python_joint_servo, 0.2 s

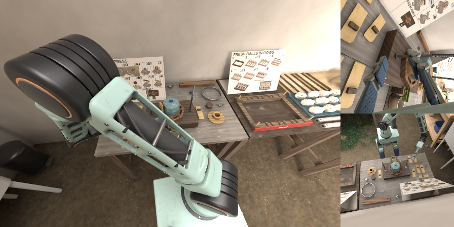R joints -60 40 0 108 -64 69 57, 446 248 138, 64 -57 -52, 39 -34 86, 46. Torso joints 338. Base. Camera -5 121 669, 62 -12 -78, -19 -98 0
arm.servo_j([-1.040, 0.705, 0.005, 1.892, -1.119, 1.209, 0.992])
arm.gripper.move(0.046)
torso.move(0.338)
base.move(0.000, 0.000, 0.000)

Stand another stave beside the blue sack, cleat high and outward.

arm.servo_j([-1.042, 0.733, 0.013, 1.895, -1.265, 1.173, 0.741])
